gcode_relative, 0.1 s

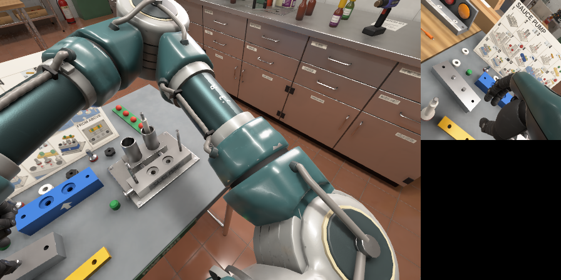R 363 106 1032, 0 2 -100, 99 14 0, 28, tips 14 25 124, 24 69 126, 7 69 125, -10 41 66, -22 39 60. Base. Head -47 49. Camera 107 -59 1347, 45 -48 -75, -73 -69 0

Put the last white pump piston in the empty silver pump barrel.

G91 G1 X-7.7 Y17.1 Z-1.1 A-0.2 B0.3 C1.4 S28.2
